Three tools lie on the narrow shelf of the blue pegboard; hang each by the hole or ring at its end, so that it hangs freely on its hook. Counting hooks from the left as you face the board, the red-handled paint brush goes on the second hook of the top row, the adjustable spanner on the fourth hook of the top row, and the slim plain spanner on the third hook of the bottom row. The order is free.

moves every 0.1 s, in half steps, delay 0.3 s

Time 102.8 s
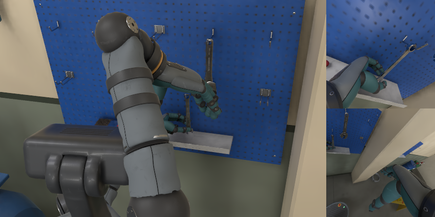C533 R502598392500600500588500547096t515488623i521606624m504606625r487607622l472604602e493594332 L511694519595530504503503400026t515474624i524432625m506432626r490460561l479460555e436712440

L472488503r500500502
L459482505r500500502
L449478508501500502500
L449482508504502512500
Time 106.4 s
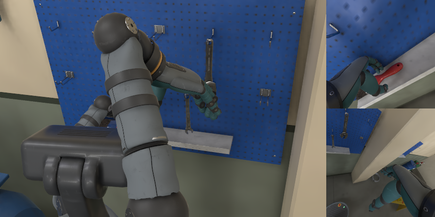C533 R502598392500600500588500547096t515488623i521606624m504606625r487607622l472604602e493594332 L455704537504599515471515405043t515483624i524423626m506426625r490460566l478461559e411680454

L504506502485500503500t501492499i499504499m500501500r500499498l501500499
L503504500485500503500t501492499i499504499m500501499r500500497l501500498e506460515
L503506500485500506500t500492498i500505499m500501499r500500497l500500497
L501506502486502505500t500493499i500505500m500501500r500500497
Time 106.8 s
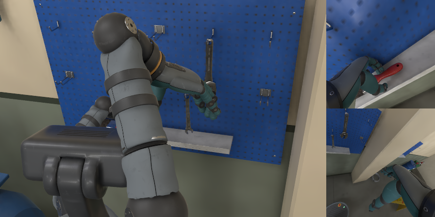C533 R501598392500600500588500547096t515488623i521606624m504606625r487607622l472604602e493594332 L455706538503599511471511405035t515479624i524427626m506431625r490460566l479461559e412680455

L500504500490502503500t500494499i500505500m500500501l500499498
Lt501493499i500505500m500500501r500499498
L502506499t501491498i500505499m500502499l500499499
L500506497496500501500t501489498i499505499m500503499l500500499
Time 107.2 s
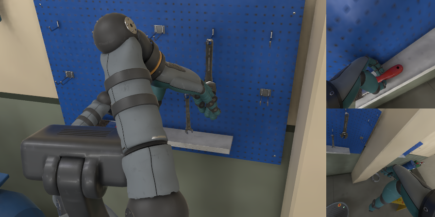C533 R501598392500600500588500547096t515488623i521606624m504606625r487607622l472604602e493593332 L455707538501600503471503404021t516470623i523433625m506437623r490460562l479461556e413672457

L500506497t501487497i499505499m500503499r500499499l500500499
Lt501486496i499506499m500504499
Lt501484495i500507498m500505498r499499498l500500499
L500504497t501483495m500506498
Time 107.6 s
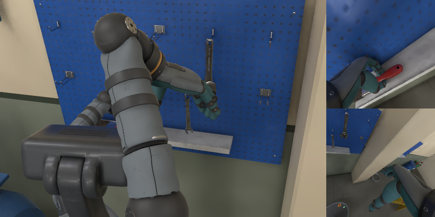C533 R501598392500600500588500547096t515488623i521606624m504606625r487607622l472604602e493593332 L455707538500600501471502404018t516470624i523436625m506438624r490459561l478460555e414671458

L500502497
L500500497t502481494i499508498r500500499l501499499
L499496496t502480493m499506497
L501488494
L500478493t502481494i498509497m499507497r500500499l500500499
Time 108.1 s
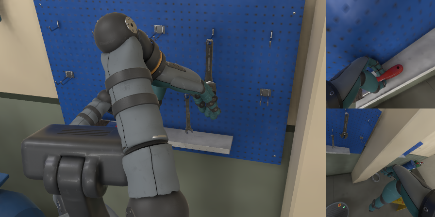C533 R501598392500600500588500547096t515488623i521606624m504606625r487607622l472604602e493593332 L455706538500600501471501404017t516470624i524437625m506439624r490458559l478460554e414670458

L496470488t501493498i499504499m500504499
L495460484t499502501r500500501l500501500
L494462482t499501501i500502500m500500501r500500501
L495470484t499508505i501499502m501499503r500502508l501502507
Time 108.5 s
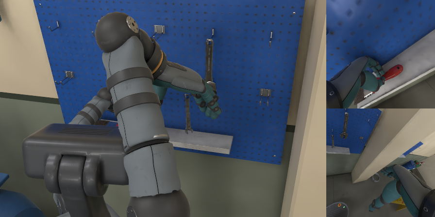C533 R502598392500600500588500547096t515488623i521606624m504606625r487607622l472604602e493593331 L455704538500600500471500404000t517455619i523443623m505443622r490458558l479459553e414669458

L497484490t499507504i501499502m501500502r500502508
Lt499503503i501501502m500502502
Lt500497500i500504500m500504500
Lt500496500i500506500m500505500
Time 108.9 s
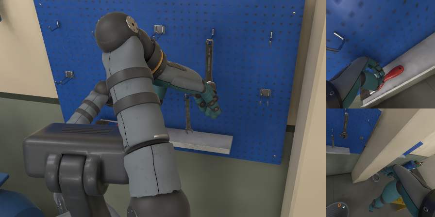C533 R502597392500600500588500547096t515488623i521606624m504606625r487607622l472604602e493593331 L454697536500600500471500404000t516458621i523444624m506444624r490459560l479461554e413670458

L498498494m500501500
Lt501490497i499506498m499505498r500500498l500499499
Lt502480492i497510495m499510495r500500497l500500497
Lt503476489i497511495m499512494r500500498l501500498
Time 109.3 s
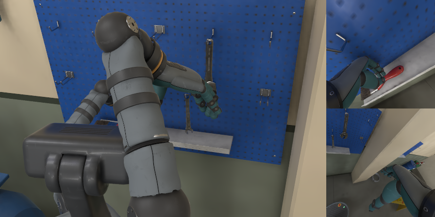C533 R502598392500600500588500547096t515488623i521606624m504606625r487607622l472604602e493593331 L454696536500600500471500404000t515459624i524446626m506447625r490460566l479461559e413669458

Lt502486493i499505497m500504496
Lt501506499i501490501m501490500r500500501l500500501
Lt500520501i502483501m500484501r500500502l500500502
Lt499524502i501483501
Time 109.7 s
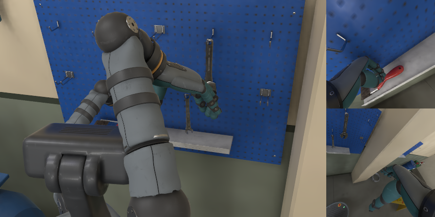C533 R502598392500600500588500547096t515488623i521606624m504606625r487607622l472604602e493593331 L454696535500600500471500404000t515455623i523449625m506450624r490460564l479461557e413669458

Li500488500m500487501
Lt500507501i499495500l500500501
Lm501496500
Lm500499500
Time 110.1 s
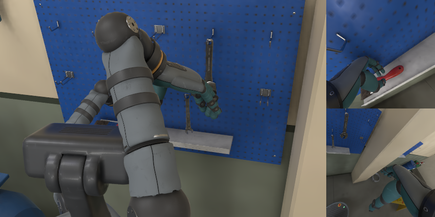C533 R502598392500600500588500547096t515488623i521606624m504606625r487607622l472604602e493593331 L454696535500600500471500404021t515471624i525434626m506436625r490460565l479461559e413669458

hold
hold
L497506500
L497516502
L495524504
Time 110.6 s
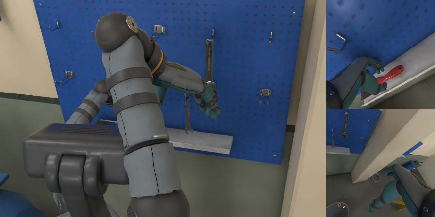C533 R502598392500600500588500547096t515488623i521606624m504606625r487607622l472604602e493593331 L454696535500600500471500404034t515478624i524428626m506429625r490460566l479461560e413669458

L495530504
L497528502
L498524501
L500524500
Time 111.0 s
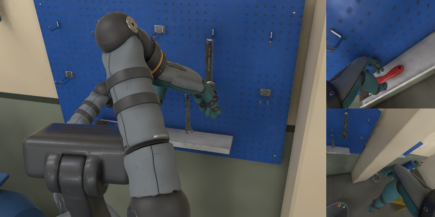C533 R502598392500600500588500547096t515488623i521606624m504606625r487607622l472604602e493593331 L454700537500600500471500404034t515478625i524428626m506429625r490460566l479461560e413670458

L500520500t500497500i500504500m500501501
L500514500i500503499m500499500
L500508500t501491498i499506498m500503499r500500499l500500499
Lt501490498i499506499m500503499r500500497l500500497
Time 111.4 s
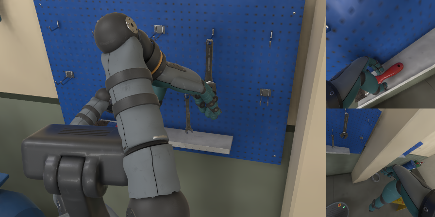C533 R502598392500600500588500547096t515488623i521606624m504606625r487607622l472604602e493593332 L453705537500600501471501404033t515478625i524428626m506431625r490460566l479461560e413672458

L499502498t501491498m500502499
Lt500493498i500504499m500503499r500500497l501499497
Lt500491498i500505499m500503499r500499498
Lt500490498m500504499r500499498l500499498
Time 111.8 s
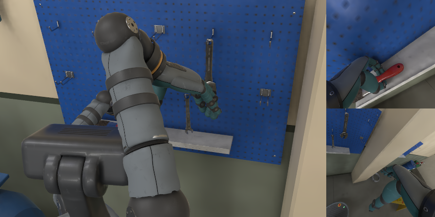C533 R502598392500600500588500547096t515488623i521606624m504606625r487607622l472604602e493593332 L454707538500600500471501404020t516470623i523435624m506435624r490460564l478461558e414672458

Lt500489497i499505499m500504499r500499498
Lt501487496i499507498m500505498
Lt501485496m500506498r500499498l500500499
hold
L499500496t501484495i499509497m500507497l500499499
